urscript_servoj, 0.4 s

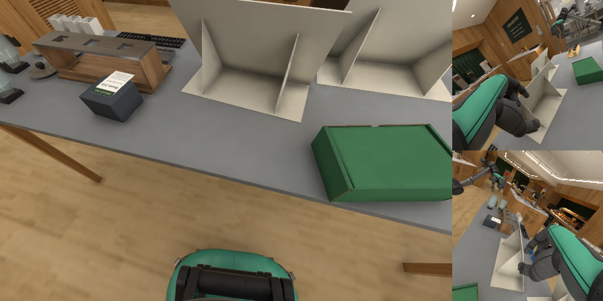R joints 82 66 -21 86 126 -90 -29, 500 -304 369, 8 49 -87, 44 77 47, 10, tips 15 29 125, 15 65 126, 6 43 74, -9 40 66, -21 39 60. L joints 76 52 -3 87 111 -100 -22, 502 301 364, 8 -48 -87, -46 76 -46, 31, tips 15 -15 124, 15 -78 125, 6 -44 74, -10 -40 66, -22 -39 60. Torso joints 140. Base. Head 6 42. Camera 195 9 400, 53 8 -84, 10 -99 -3
servoj([1.4309, 1.1551, -0.3626, 1.4994, 2.2052, -1.5698, -0.4998]) # right
rq_move(229) # right
set_thumb([0.015, 0.029, 0.125]) # right
set_index([0.015, 0.065, 0.126]) # right
set_middle([0.006, 0.043, 0.074]) # right
set_ring([-0.009, 0.040, 0.066]) # right
set_little([-0.021, 0.039, 0.060]) # right
servoj([1.3274, 0.9155, -0.0473, 1.5159, 1.9386, -1.7516, -0.3785]) # left
rq_move(174) # left
set_thumb([0.015, -0.015, 0.124]) # left
set_index([0.015, -0.078, 0.125]) # left
set_middle([0.006, -0.044, 0.074]) # left
set_ring([-0.010, -0.040, 0.066]) # left
set_little([-0.022, -0.039, 0.060]) # left
set_torso([0.140])
set_base([0.000, 0.000, 0.0000])
set_head([0.1062, 0.7318])

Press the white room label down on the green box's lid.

servoj([1.4279, 1.1576, -0.3605, 1.4972, 2.2080, -1.5710, -0.5033]) # right
rq_move(228) # right
set_index([0.015, 0.064, 0.126]) # right
set_ring([-0.010, 0.040, 0.066]) # right
servoj([1.3288, 0.9146, -0.0489, 1.5199, 1.9378, -1.7501, -0.3749]) # left
set_thumb([0.014, -0.015, 0.124]) # left
set_ring([-0.010, -0.040, 0.067]) # left
set_little([-0.021, -0.039, 0.060]) # left
set_base([0.036, 0.115, 0.0010])
